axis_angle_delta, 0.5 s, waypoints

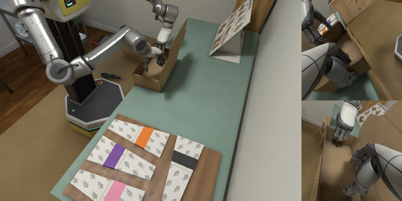R 609 -43 891, -3 3 -100, 44 90 1, 69, tips 12 8 134, 24 94 135, 6 93 136, -11 94 131. L 571 152 845, 0 5 -100, -5 100 5, 3, tips 17 -41 132, 22 -60 133, 6 -60 133, -11 -60 130. Base. Camera 947 -753 1525, -28 58 -76, 90 44 0

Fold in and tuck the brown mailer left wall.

right position: 0.3 0.8 3.7; rotation: 0.04 0.20 -0.98 10.3; gripper: 7.0; thumb: 0.0 0.0 0.0; index: 0.0 0.0 0.0; middle: 0.0 0.0 0.0; ring: 0.0 0.0 0.0
left position: -0.2 0.1 -0.7; rotation: 0.49 0.75 0.44 0.4; gripper: 0.0; thumb: 0.4 -3.4 -1.8; index: 0.0 1.7 -0.7; middle: 0.0 0.6 -0.3; ring: 0.0 0.5 -0.2
base: 0.0 0.0 0.0
